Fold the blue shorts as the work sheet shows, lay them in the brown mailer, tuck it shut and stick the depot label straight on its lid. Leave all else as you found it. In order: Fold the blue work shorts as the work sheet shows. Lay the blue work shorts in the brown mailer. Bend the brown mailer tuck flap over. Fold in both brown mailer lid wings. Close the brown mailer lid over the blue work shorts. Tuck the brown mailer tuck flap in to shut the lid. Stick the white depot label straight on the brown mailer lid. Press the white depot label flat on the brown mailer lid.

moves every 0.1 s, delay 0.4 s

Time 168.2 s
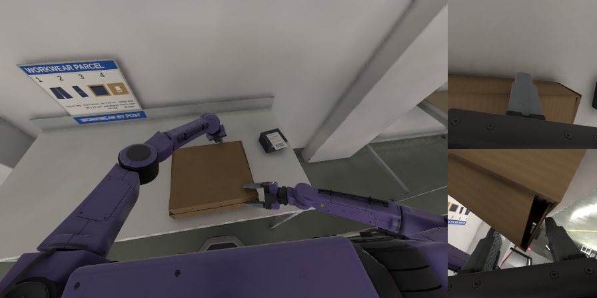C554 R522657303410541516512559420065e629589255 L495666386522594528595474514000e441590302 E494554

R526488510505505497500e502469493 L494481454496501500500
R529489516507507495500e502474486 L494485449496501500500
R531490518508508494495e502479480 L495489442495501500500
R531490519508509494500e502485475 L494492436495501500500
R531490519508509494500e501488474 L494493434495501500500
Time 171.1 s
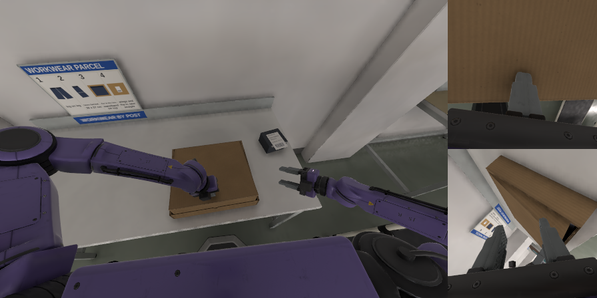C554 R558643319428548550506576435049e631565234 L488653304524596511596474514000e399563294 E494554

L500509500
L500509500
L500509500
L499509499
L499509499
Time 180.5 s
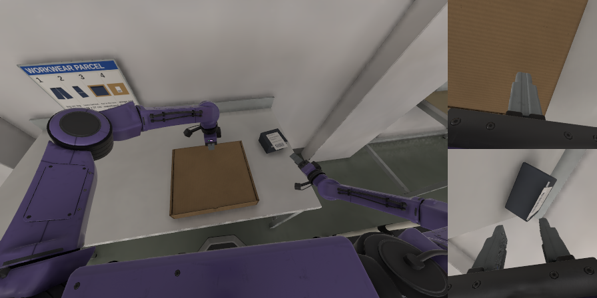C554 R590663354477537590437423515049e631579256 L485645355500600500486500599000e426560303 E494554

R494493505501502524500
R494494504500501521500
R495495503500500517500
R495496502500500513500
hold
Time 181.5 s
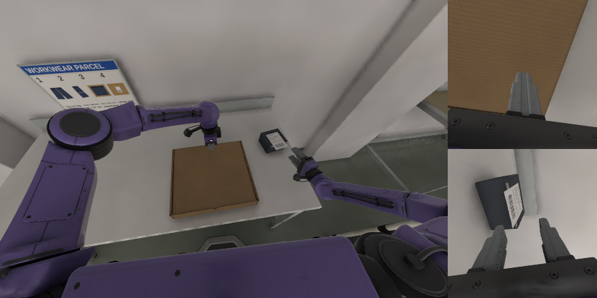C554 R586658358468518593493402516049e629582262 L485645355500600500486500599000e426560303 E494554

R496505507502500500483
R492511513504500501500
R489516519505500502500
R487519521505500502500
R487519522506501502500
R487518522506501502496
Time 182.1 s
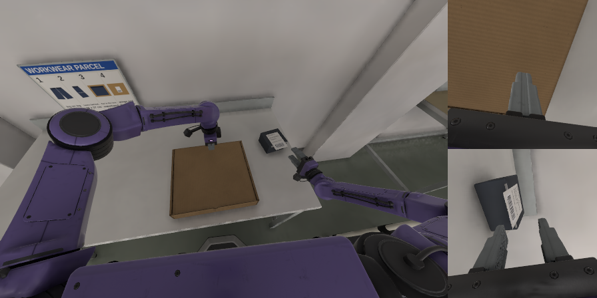C554 R586658359468517593495401516033e629582262 L485645355500600500486500599000e426560303 E494554

R488514522
R490509523504500501496
R491506524
R492504524502500501500
R493503518
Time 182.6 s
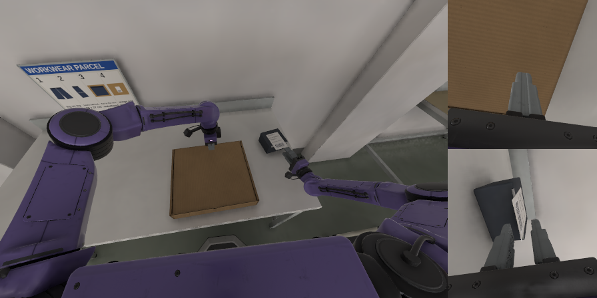C554 R581666368468508594497400508028e622591276 L485645355500600500486500599000e426560303 E494554

hold
hold
hold
hold
R500500500500500500476
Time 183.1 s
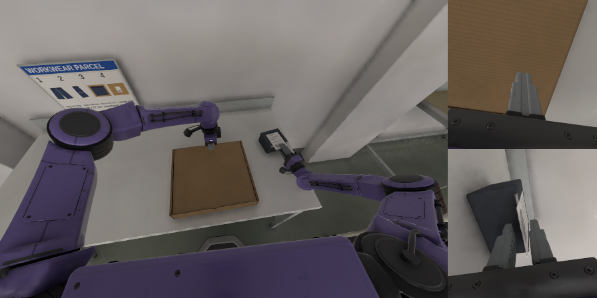C554 R578668375468505594498400505024e617594281 L485645355500600500486500599000e426560303 E494554

hold
hold
hold
hold
R500503500499500499500
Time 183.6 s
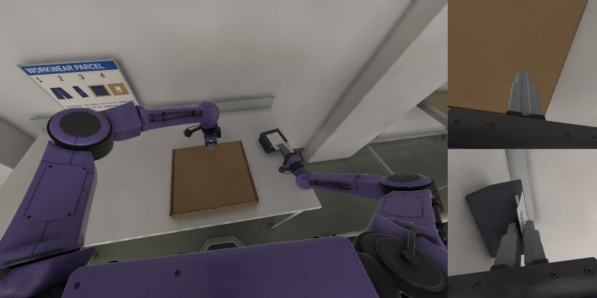C554 R578667376468505595499400505001e617595283 L485645355500600500486500599000e426560303 E494554

hold
hold
hold
hold
R500501499498500499500
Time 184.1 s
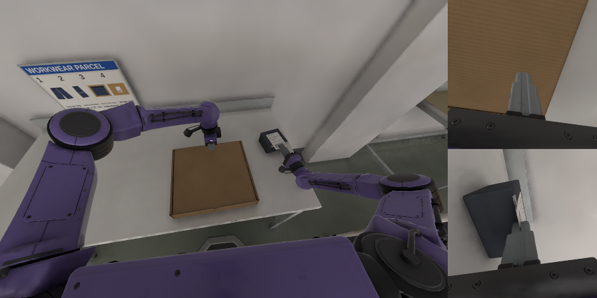C554 R578667376468504595499400504000e617595283 L485645356500600500486500599000e426560303 E494554

R500499499497500499500
R500496499496500499500
R500494499496500499500
R500492498497500499500
R501492498497500498500
R501493497497500498500
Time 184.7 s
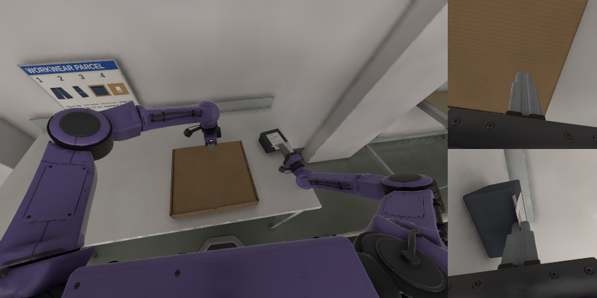C554 R578667376468506595498400505000e617594282 L485645355500600500486500599000e426560303 E494554

R501492498497500499500
R501492499497500499500
R500492499
R500492498498500499500
R500493498
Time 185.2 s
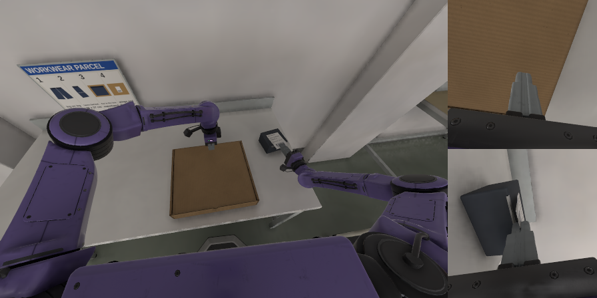C554 R578664375468511594496401510000e619591280 L485645355500600500486500599000e426560303 E494554

hold
hold
hold
hold
R498490499499500500500e505497492
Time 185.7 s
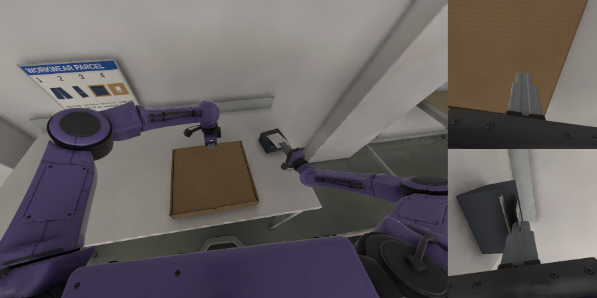C554 R578661375468513594495401513000e621589278 L485645355500600500486500599000e426560303 E494554

R496480498498501500500
R494470497497501499500
R492467497497501499500
R486470495497501499500
R481476494497501499500
R475481493497501499500
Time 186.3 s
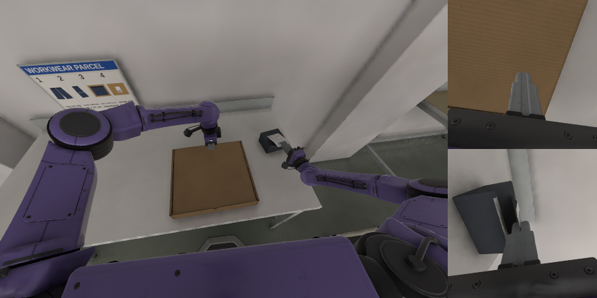C554 R578658374469515594495401514000e623587276 L485645355500600500486500599000e426560303 E494554

R473484492497501499500
R472484491497502499500
R472485491497502499500
R469487490497502499500
R466491489497502499500
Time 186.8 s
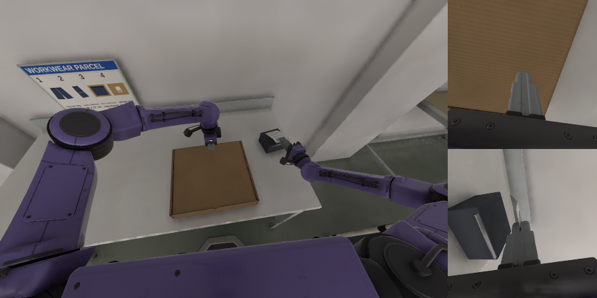C554 R572648373471519594494402518000e626583270 L485645355500600500486500599000e426560303 E494554

R463495488497502499500
R462496488497502499500
R462497487496502499500
R462497487496502499500e490505518
R462498486496503499500e488507520
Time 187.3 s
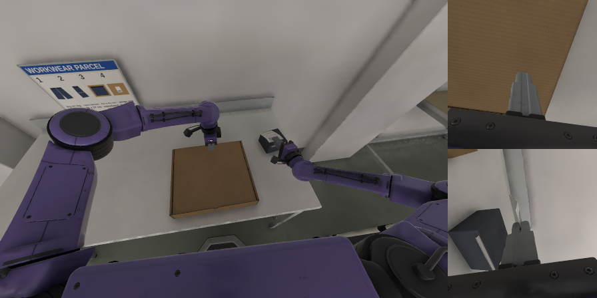C554 R561644369473523594494403522000e626582271 L485645355500600500486500599000e426560303 E494554

R464498487497503499500
R473499490
R483499494
hold
hold
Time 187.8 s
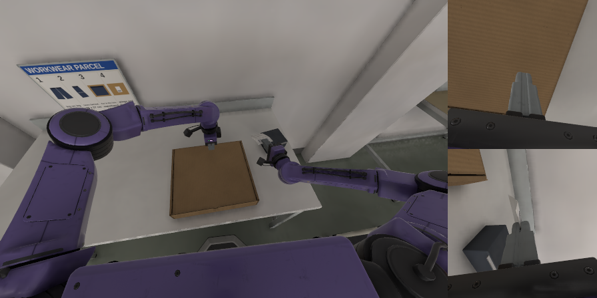C554 R545642364477528593493404527000e622583279 L485645355500600500486500599000e426560303 E494554

hold
hold
hold
hold
hold
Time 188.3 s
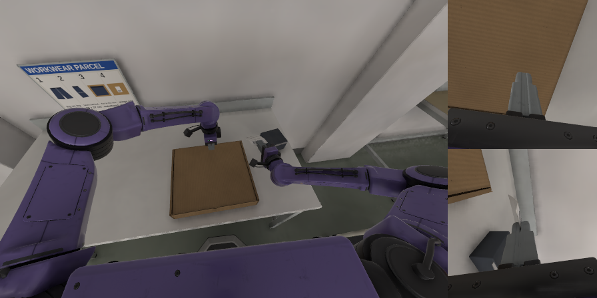C554 R541642362478529593493404528000e620584282 L485645355500600500486500599000e426560303 E494554

R500499501
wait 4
R487501491499501500500
R474502483498501500500
R462503476497502500500
R457503473
R455503472498502499500
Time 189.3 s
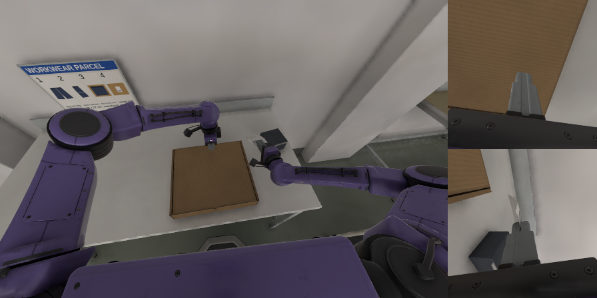C554 R541642363478529593493404528000e620584282 L485645355500600500486500599000e426560303 E494554

R456503472498502499500
R456503471497502499500e466517528
R456503472497502499500
R457503473497502500500
R458504475498502500500
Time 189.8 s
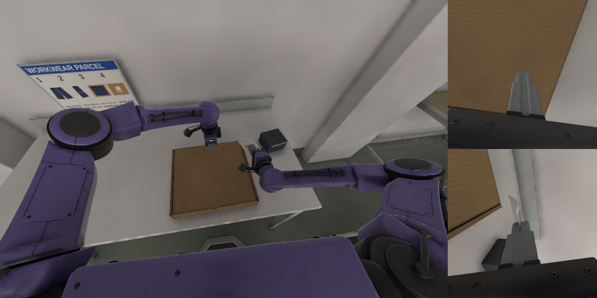C554 R529643355480531593493405530000e613587290 L485645355500600500486500599000e426560303 E494554

R459504477498502500500
R459505478
R459505478498502500500e455517517
R459505478e454517514
R459504478498501499500e453516511
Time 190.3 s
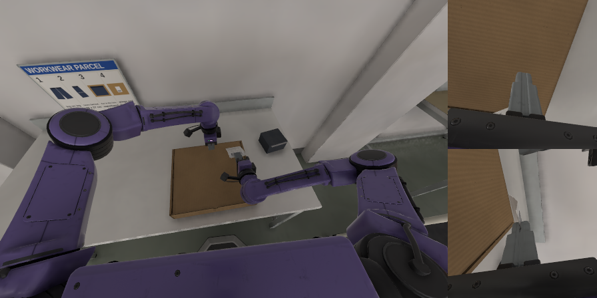C554 R513644345482534592494406534000e600593300 L485645355500600500486500599000e426560303 E494554

R460505478498501499500e453515509
R460509480
R462513482
R472512487
R483507492
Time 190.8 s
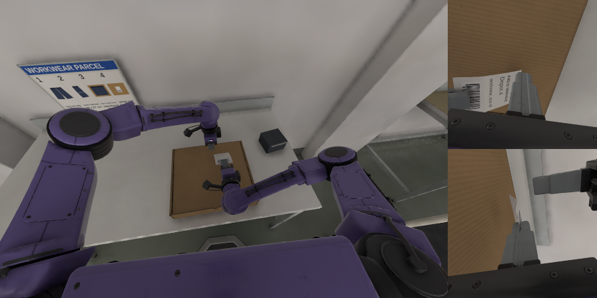C554 R496646336485536592494407536000e579600308 L485645355500600500486500599000e426560303 E494554

hold
hold
hold
hold
hold
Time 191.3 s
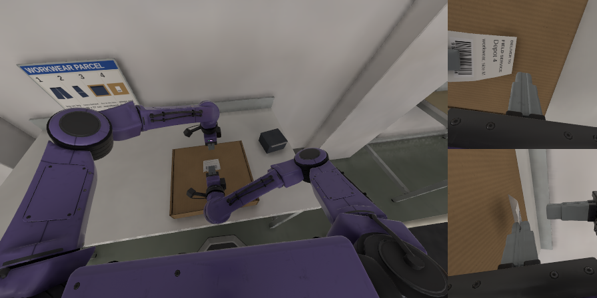C554 R485649331485537592494407537000e568604309 L485645355500600500486500599000e426560303 E494554

hold
hold
R501501499
hold
hold
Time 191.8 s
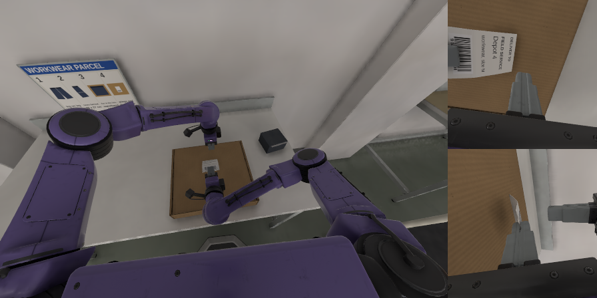C554 R484649331485538592494407537000e567604309 L485645355500600500486500599000e426560303 E494554

R500500500
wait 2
R500503500
R500507500 L500500500
R500511500 L500501500
R500512499 L500502499
R500511498498500500500 L500504497
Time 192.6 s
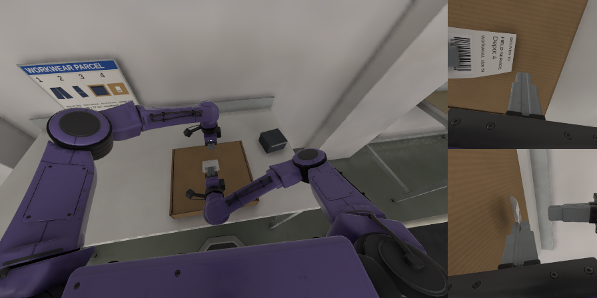C554 R484650331485538592494407537000e567604309 L485645355500600500486500599000e426560303 E494554

R500511495496500500500 L499507495499500500500
R501511494494500499500 L499510492
R501512493492500499500 L498512491
R501513493491500498500 L498516488499500500500
R501514494490500498500 L498518486498499500500
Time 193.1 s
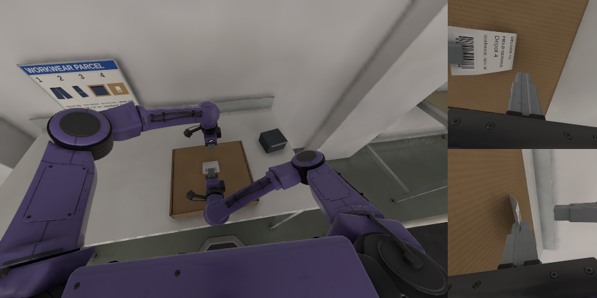C554 R484654330485539591494408538000e567606308 L485646355500600500486500599000e426560303 E494554

R501514495490500498500 L499521484
R501514496490500499500 L498523483498499499500e494511501
R501513497491500499500 L498524482498500499500
R501512498492500499500 L498525481498500499500
R500510499493500499500e504506495 L498525481498500500500
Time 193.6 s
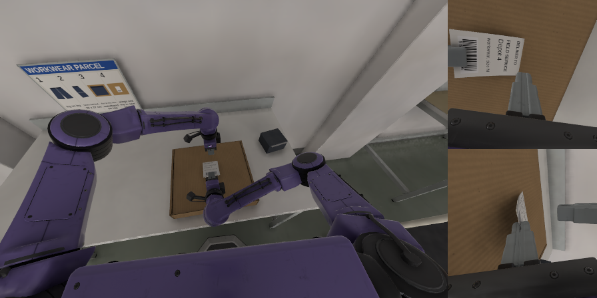C554 R485658328486548587492412547000e568607307 L484651351500600499485501599000e425561303 E494554

R500508500495500499500 L498523483498499500500
R500506500 L499516488
hold
hold
hold
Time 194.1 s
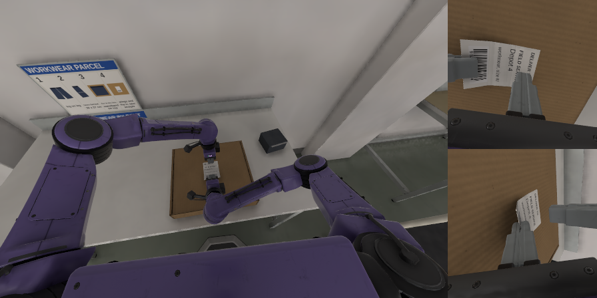C554 R485663327487557581491418556000e570609306 L483660345500600496485504599000e423565303 E494554

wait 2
L500502500
L500504500
L500505499
L500506499
L500506499
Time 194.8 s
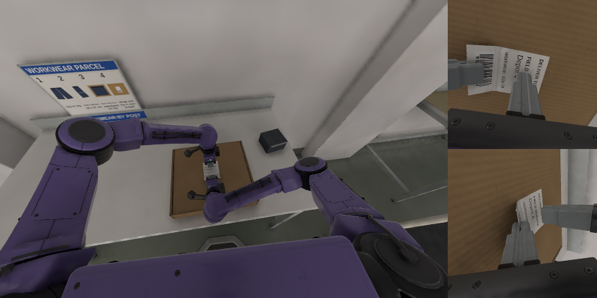C554 R485664327487559580490419558000e570610305 L483663342501600495484505599000e423566303 E494554

L500506500
L500506500
L500506500
L500506499
L500506499
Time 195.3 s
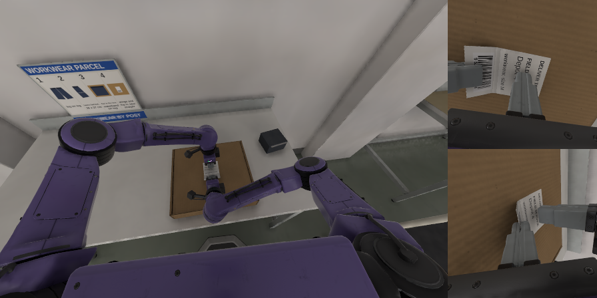C554 R485664327487559580490419558000e570610305 L483665342501600495484505599000e423567303 E494554

L500506499
L500506499
hold
L500505500
hold
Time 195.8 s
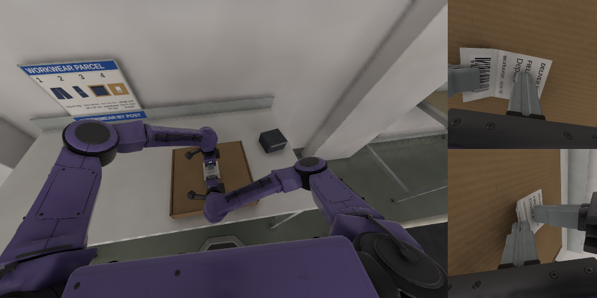C554 R485664327487559580490419558000e570610305 L483667342501600495484505599000e424568303 E494554

L500504500
hold
hold
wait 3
R500499500500500500513
R500498501
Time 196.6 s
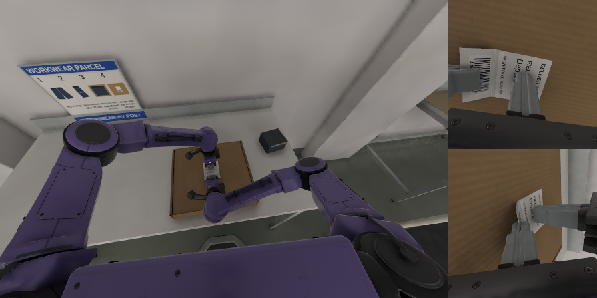C554 R485664328487559580491419558000e570610305 L483667342501600495484505599000e424568304 E494554

R500498499
R501497498
R501495494
R502492490500500500503
R503487485
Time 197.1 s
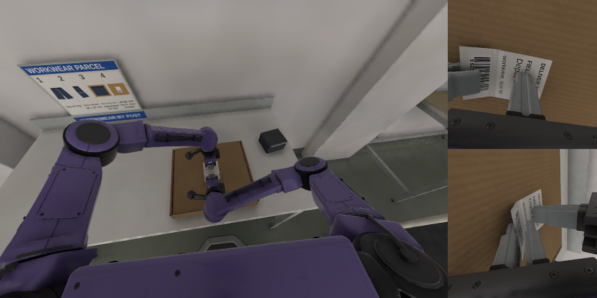C554 R485664328487559580491419558013e570610305 L483667342501600495484505599000e424569304 E494554

R505483483500500500524
R513480487499499500500
R521476494498498499500
R529475500497497499500e536484500
R534474504497497499509e545483496
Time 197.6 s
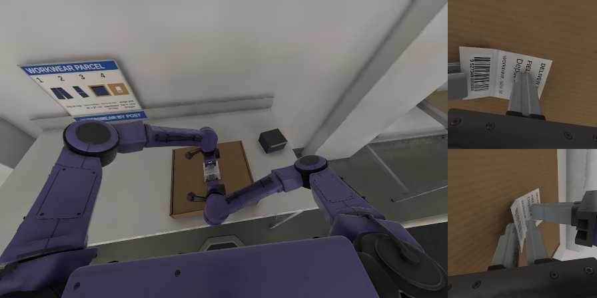C554 R485661324487558580491419558031e570609306 L483667342501600495484505599000e424569304 E494554

R543479510497496499500
R552482517498496500509
R560487523498495500500
R564489525499495500509
R565489526499495500500e577471448
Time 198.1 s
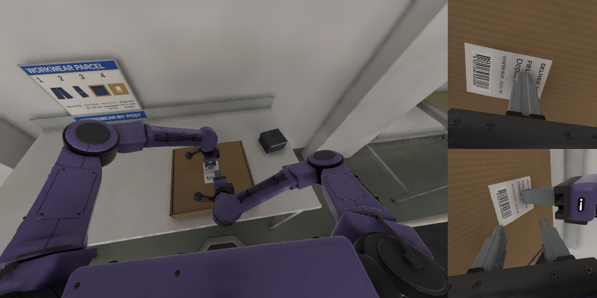C554 R494652322485561578488421560049e578603307 L483667342501600495484505599000e424568304 E494554

R565489526499495500509e571470440
R565489526499496500500
R566490527499495500509
R566489527499495500500
R566489527499495500509
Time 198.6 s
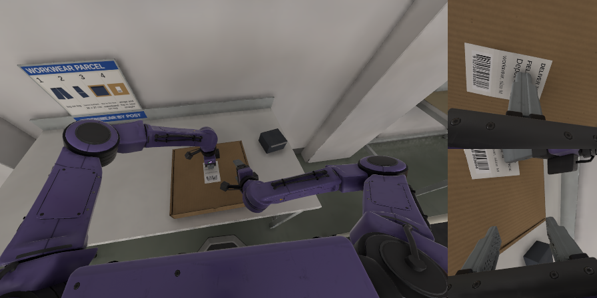C554 R516647330480562576484422560076e606594296 L483667342501600495484505599000e424568304 E494554

R565489526499495500500
R562490525499496500500
R546492520500497500500
R528495512500498500500 L500505499
R512498506
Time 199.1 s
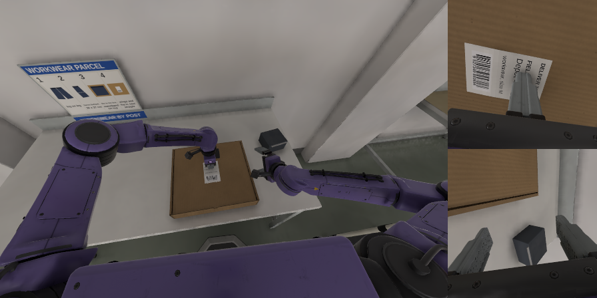C554 R541643340476564573480423560094e626582271 L483667342501600495484505599000e424568304 E494554

hold
L500504499
hold
hold
L500500499
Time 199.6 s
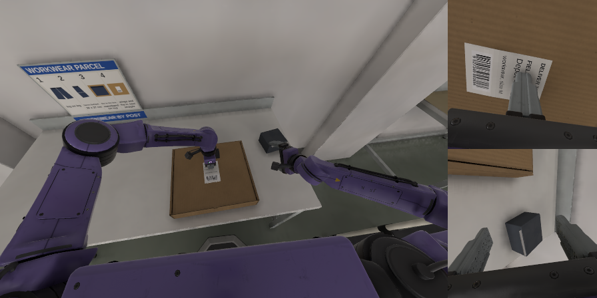C554 R555640345473564572478423560094e631576256 L483667342501600496484504599000e424568304 E494554

L499496499500500500540
L497493496502501500500
L495492492504501501540
L492494487504500501540
L490497483503500501540
L490501484501500500512
L490504487
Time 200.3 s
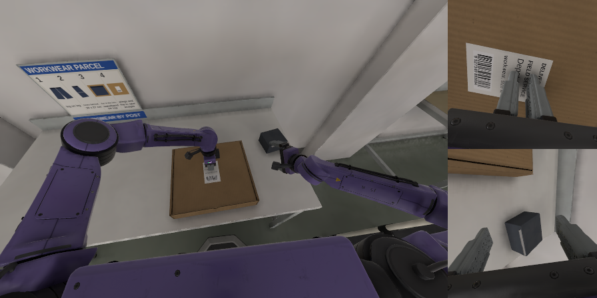C554 R555640345473564572478423560094e631576255 L483666342501600496484504599031e423567303 E494554

L493506492
L496506496
hold
hold
hold
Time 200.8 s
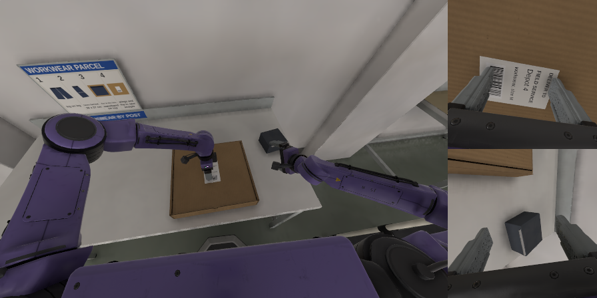C554 R555640345473564572478423560094e631576256 L480665337500600500484500599082e420563302 E494554

hold
L500502500
L500504500
L500506500
L500508500
hold
L500506500
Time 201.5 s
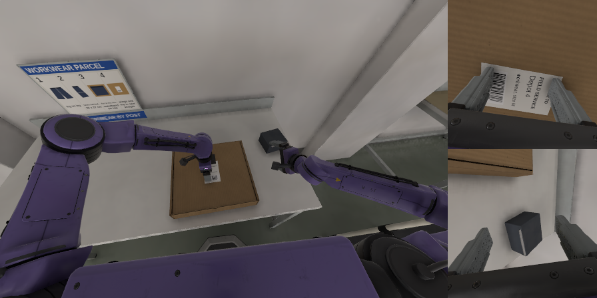C554 R555640345473564572478423560094e631576256 L479667336500600499485501599081e419563302 E494554

hold
hold
hold
hold
hold
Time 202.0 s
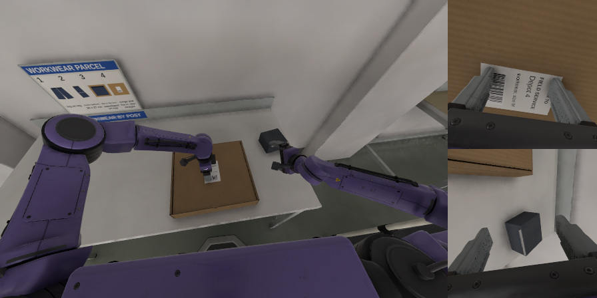C554 R555640345473564572478423560094e631576257 L479667337500600501484499599081e419563303 E494554

hold
L500506500
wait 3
L501503500497500500500
L503499500
L512497502
L521496503
L529498504
L530499504
L524502503
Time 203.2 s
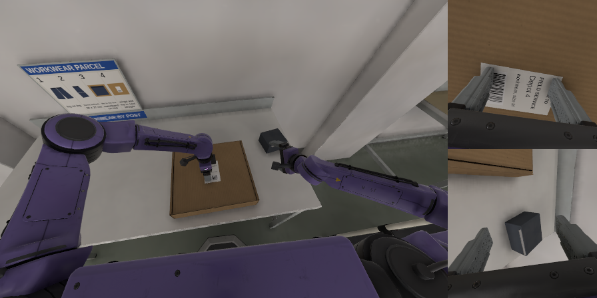C554 R555640345473564572478423560094e631576256 L479667336500600500484499599081e420563303 E494554

L516504502
L508504501
hold
L502503500
hold
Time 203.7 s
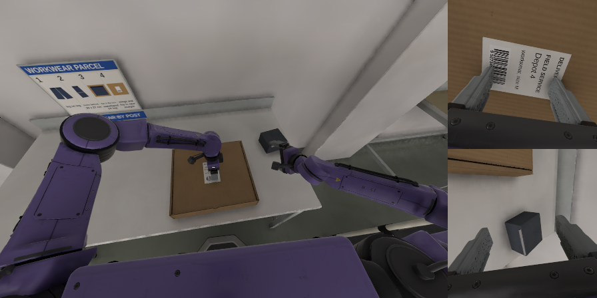C554 R555640345473564572478423560094e631576256 L487666337500600498484502599082e427564304 E494554

hold
hold
L501504500
L501505500
hold
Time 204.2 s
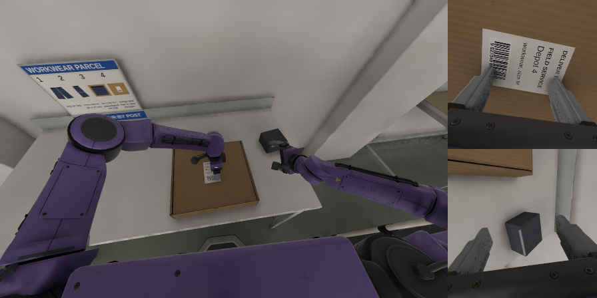C554 R555640345473564572478423560094e631576256 L489667338500600499484501599082e429565304 E494554

L501506500
hold
hold
hold
hold
hold
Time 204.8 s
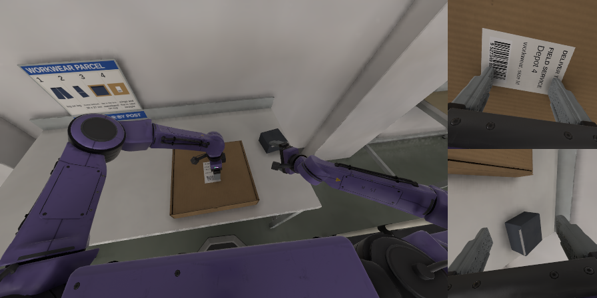C554 R555640345473564572478423560094e631576256 L489667338500600500484500599081e429565305 E494554

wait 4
L501506500
hold
hold
L500502500
L498499500499501499500
L493497499501501499500
L487496499504501500500
L484497499505501500500
L485500499505500501500
L490501499
L495502499502500500500
